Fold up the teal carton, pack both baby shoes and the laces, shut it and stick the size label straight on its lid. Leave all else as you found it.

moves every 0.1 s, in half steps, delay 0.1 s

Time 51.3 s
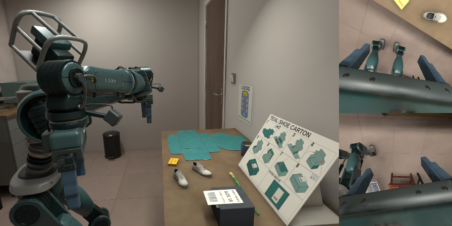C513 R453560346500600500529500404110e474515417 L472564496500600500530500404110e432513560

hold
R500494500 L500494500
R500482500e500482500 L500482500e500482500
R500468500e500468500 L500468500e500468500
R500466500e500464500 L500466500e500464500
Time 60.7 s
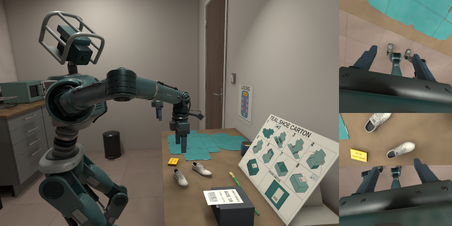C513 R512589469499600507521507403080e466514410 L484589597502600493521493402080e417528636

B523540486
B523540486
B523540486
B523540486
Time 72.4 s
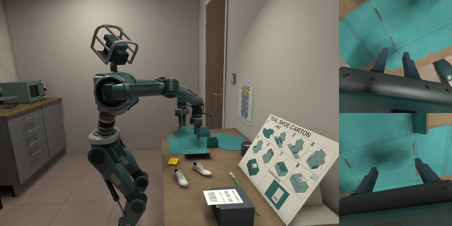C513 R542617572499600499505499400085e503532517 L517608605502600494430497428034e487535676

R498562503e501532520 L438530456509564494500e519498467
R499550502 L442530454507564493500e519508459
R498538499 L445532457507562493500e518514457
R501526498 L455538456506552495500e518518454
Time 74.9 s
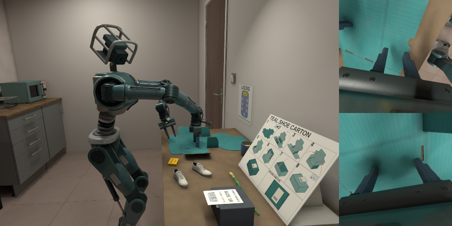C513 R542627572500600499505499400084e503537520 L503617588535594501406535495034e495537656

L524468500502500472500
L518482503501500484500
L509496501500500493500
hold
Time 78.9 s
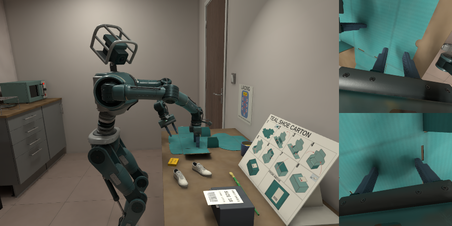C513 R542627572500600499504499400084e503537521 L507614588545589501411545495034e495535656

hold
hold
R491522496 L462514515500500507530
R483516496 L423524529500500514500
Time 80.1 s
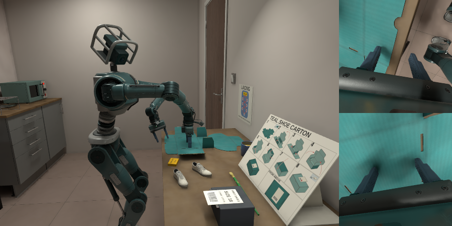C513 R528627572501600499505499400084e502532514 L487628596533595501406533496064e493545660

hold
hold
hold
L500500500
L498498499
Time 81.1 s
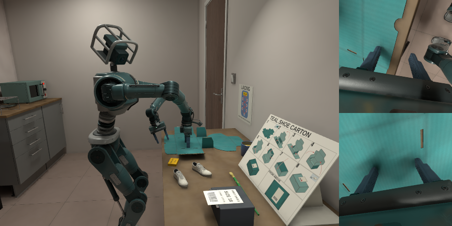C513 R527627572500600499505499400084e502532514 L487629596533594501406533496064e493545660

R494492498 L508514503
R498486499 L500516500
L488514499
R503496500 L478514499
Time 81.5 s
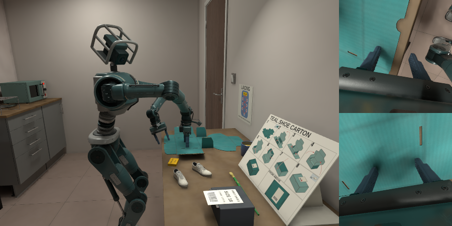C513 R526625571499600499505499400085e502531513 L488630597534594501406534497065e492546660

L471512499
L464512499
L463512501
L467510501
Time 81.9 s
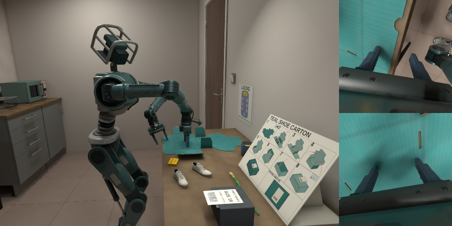C513 R526625571499600499505499400085e502531513 L484630596536593500407536497067e492549659

L482504502
L500496503e502486504
L524492504e502476511
L538490505e500474517
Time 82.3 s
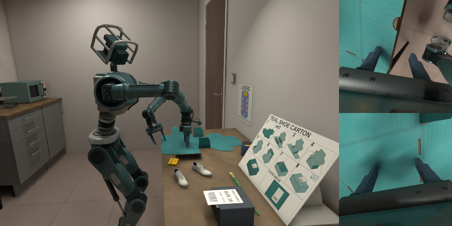C513 R526625571499600499505499400085e502531513 L483630597533594501406534497064e493547660

L528494502e499486512
L510498500e500494503
hold
hold
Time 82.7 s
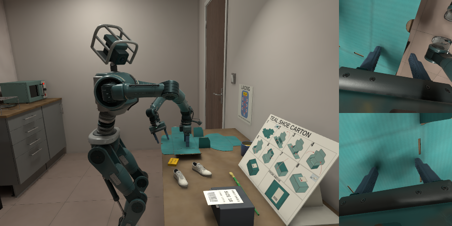C513 R526625571499600499505499400085e502531513 L487629597533594501406533497064e493544661

L500500500
hold
R504506501 L504500501
R512514501498502499500e502506514 L512500501
R513520502e502508518 L517500500
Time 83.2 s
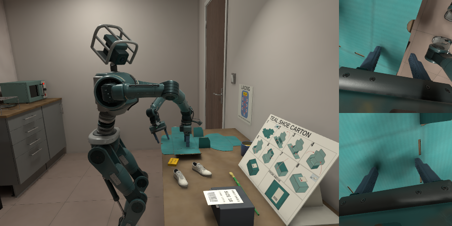C513 R527627571499600499504499400085e502531514 L488628597533594501406533497064e493544661

R509520501 L517500500500498500500
R503520500 L513492499
R501522498 L510476500
R504522498 L512470501500500500496
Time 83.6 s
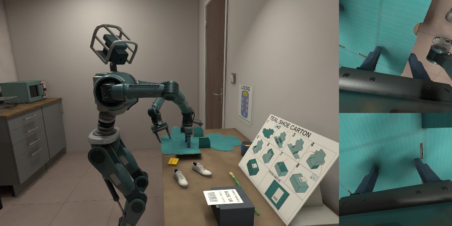C513 R528627572500600499504499400084e502532515 L491626597533594501406533496064e493542662

R507522497 L519474501
R516522499 L529480501500500497489
R526524498 L542476500499500494500
R531524497 L552474500498500489493
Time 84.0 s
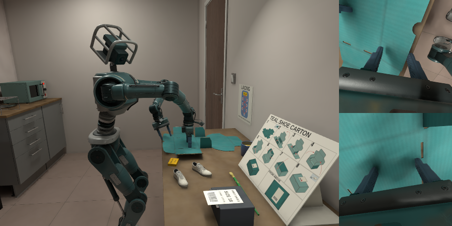C513 R531627572500600499504499400084e502533516 L495621597534594501406534497055e493538664

R538526498 L556472500499500484500
R538526498 L559472500500498483492
R536528498 L556472500500498483500e501476498
R527530497 L543480501501500488500
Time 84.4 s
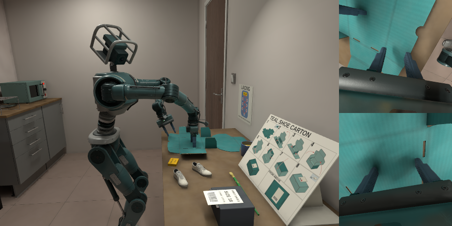C513 R538627573500600499504499400084e503536519 L505615597543590501410543496042e492534664

R519530494 L522492501499500494500
hold
L504502501500500500500
hold
hold
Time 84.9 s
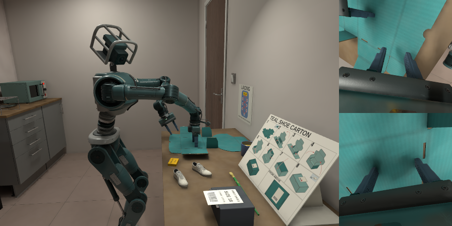C513 R540627573499600499504499400084e503537520 L507614598546589501411546497042e492533665

R506510495 L477522481500504510492
R507494493 L454542465501508520500
R510490492498506499500 L454550465501510520500
R510492497500510500500 L468544475500506514500
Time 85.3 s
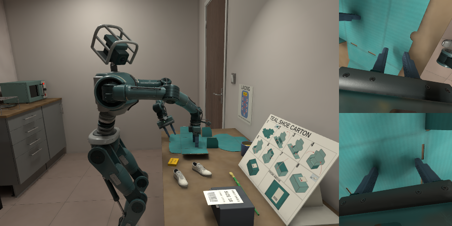C513 R541626572499600499503499400085e503536519 L501621592537593499407537501034e494537660

R508506499500510500500 L485540487499502509500
R506518499e500508510 L496532495
R503526500e499508512 L503520500
R500530500e499512512
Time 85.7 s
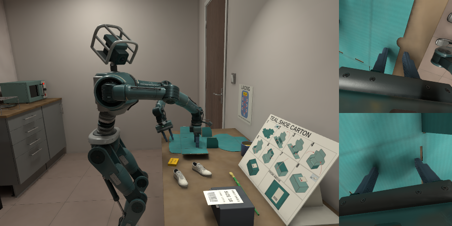C513 R542627572500600499498499400084e503537520 L499626591533594499406533502033e494541658

R500532500e498518506
hold
L503512500
hold
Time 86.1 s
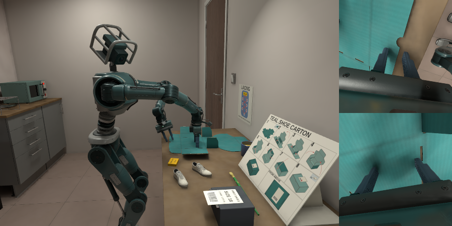C513 R542627572500600499498499400084e503537520 L499626591533594499406533502033e494541658

hold
L513508499
L520504499
L524504500
L526502498
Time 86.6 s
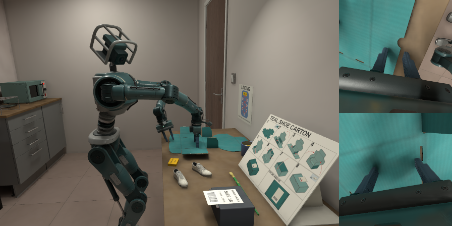C513 R542627572500600499498499400084e503537520 L500626591532595499405532502035e494541658

L518490498498500489500
L511478498499500480500e504484491
L514470500499500470500e504486491
L517468500499500467500e503492485
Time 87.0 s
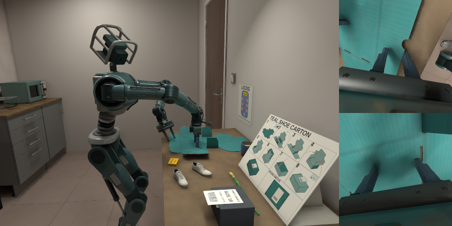C513 R542627572500600499498499400084e503537520 L502622591543590498410543502035e494539657

L520468499499500470500
L526466498498500474500
L533468499
L536472498499498494500
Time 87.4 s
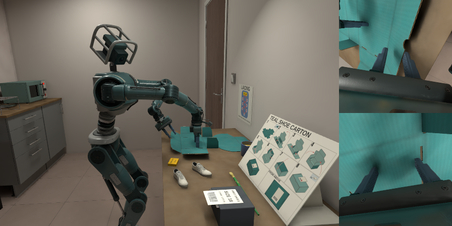C513 R543627572500600499498499400084e503537520 L505616590557582498418557502035e495537656

L529482501
R497532498
L512498501500500500500
hold
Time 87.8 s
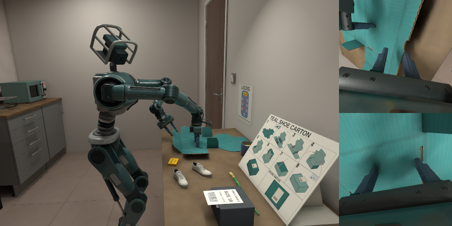C513 R543627572500600499498499400084e503537520 L507614590557582498418557501035e495535657

hold
L527492507501500506500
L547486513501500513500
L562486524500500510500
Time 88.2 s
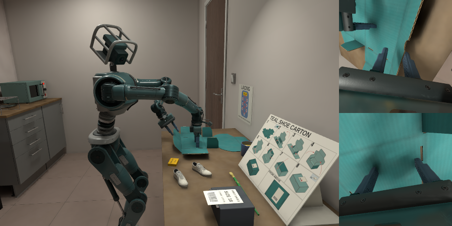C513 R543627572500600499498499400084e503537521 L511612591553585498415553502035e494532659

L565494533499500504500
L566502539500498503500
L565510540500498507500e490488525
L562518536500500510500
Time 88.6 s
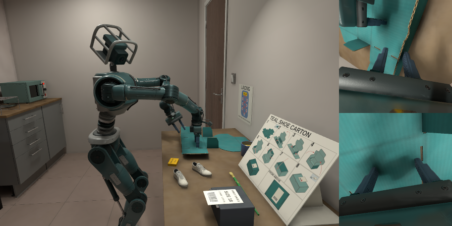C513 R543627572500600499497499400084e503537521 L523612597549587497413549502034e492530666

L559526534502500511500
L553534522502500511500
L546540511500498510500
L537542504501500506500
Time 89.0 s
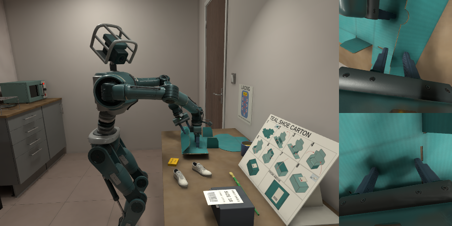C513 R543627572500600499497499400084e503537521 L532617601541591497409541502035e492531666

L531546505
L528548505
L525546506
L524544504
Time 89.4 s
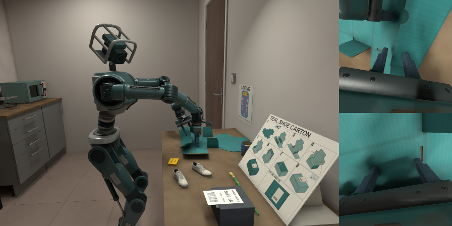C513 R543627572501600499497499400084e503537521 L534619601540592498408540502035e492533665

L521538505
L511518505
L501492506
Re499516502 L482466505500500503500e495470511
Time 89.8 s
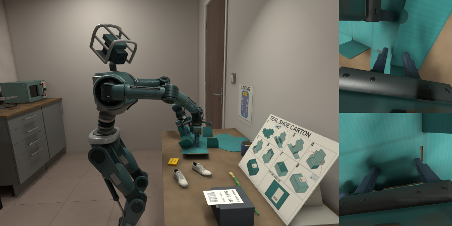C513 R543627572500600499497499400084e503537521 L534619601540592498408540502034e492533666

L465452505500500510500
L453452501501500516500
L451456500501500520500
L456456501501500523500
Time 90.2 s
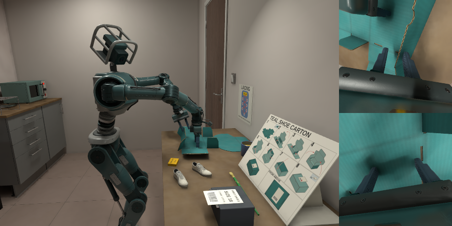C513 R543627572500600499497499400084e503537521 L525609602530595498405530502034e490525669

L459458503501500520466
L445476513498500513500
L427500527493502507500e475492543
L426522539493502503500
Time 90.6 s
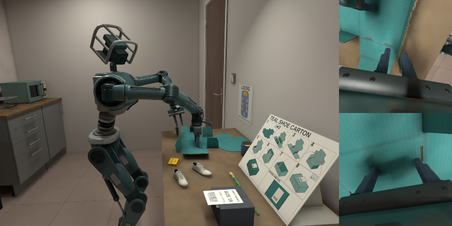C513 R543627572500600499497499400084e503537521 L512604605521598496402521502016e487522675

L443538543493502500500
L465556544494502498500
L483572542494502498500
L501586533496500499500
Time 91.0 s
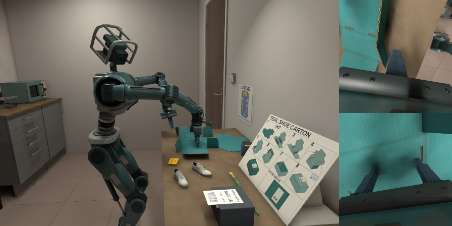C513 R543627572500600499497499400084e503537521 L503614614522597491403523503000e481528685

L513588524497500500500
L512560514
hold
L504504501
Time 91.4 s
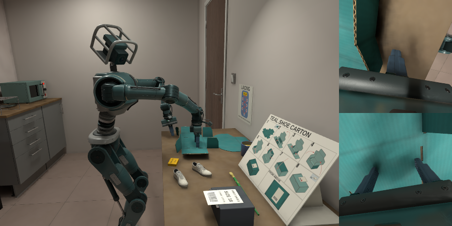C513 R543627572500600499497499400084e503537521 L505626617522597490403523502000e480535686

hold
L508502503
L528500522498502499500e492486511
L550500540497502500500
L560498537496502502500
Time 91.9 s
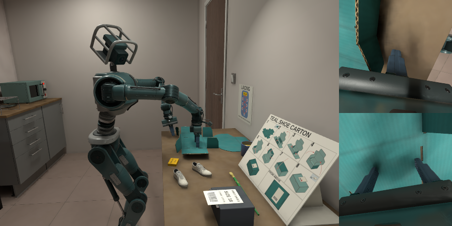C513 R543627572500600499497499400084e503537520 L508626620523597489403523503000e479533688

L558494521495502507500
L555492509496502509500
L553492498495502514500
L551494487495500518500
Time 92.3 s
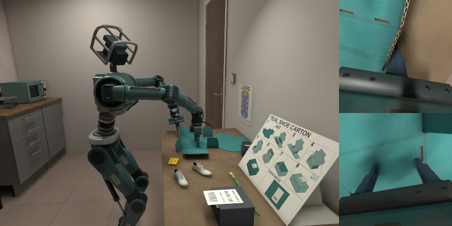C513 R543627572500600499497499400084e503537520 L519624624518597486402519504000e480531687

L552494475494500523500
L548494460494502523500
L538496449493502520500
L524498441493500517500e528512449
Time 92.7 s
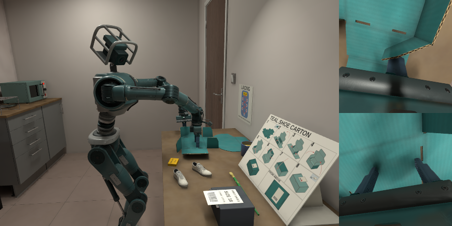C513 R543627572500600499497499400084e503537520 L529623618503598482400504504000e486535678

L514500442492500514500
L500502444494500508500
L488508448
L482508453
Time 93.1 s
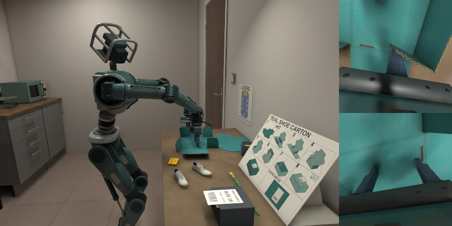C513 R543627572500600499497499400084e503536521 L530622606495597478400495504000e490537670

L473508459
L470510469e506494492
L475508480e503494495
L482506490e501496498
